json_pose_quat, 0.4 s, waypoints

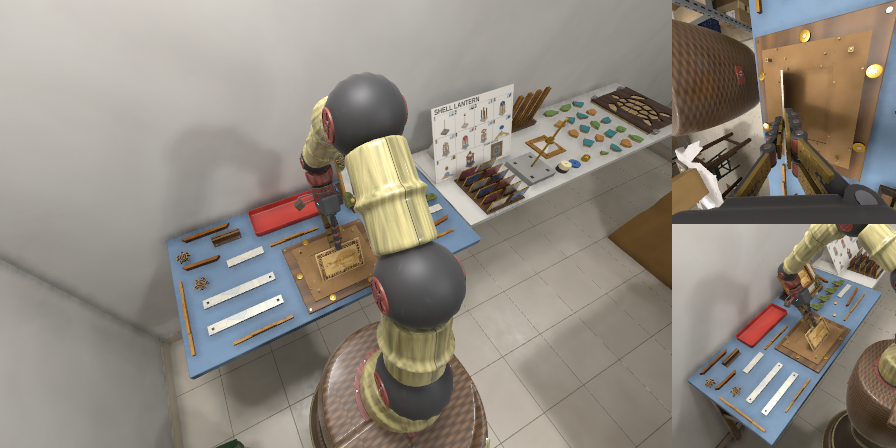R 448 -99 116, -49 5 -87, 87 -8 -50, 1. Base. Camera 40 153 895, 50 -30 -81, -52 -86 0
{"arm": {"position": [0.448, -0.099, 0.116], "rotation": [0.190, -0.713, -0.652, 0.173], "gripper": 0.001}, "base": [0.000, 0.000, 0.000]}

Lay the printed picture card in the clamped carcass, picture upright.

{"arm": {"position": [0.448, -0.099, 0.114], "rotation": [0.188, -0.713, -0.653, 0.172], "gripper": 0.019}}
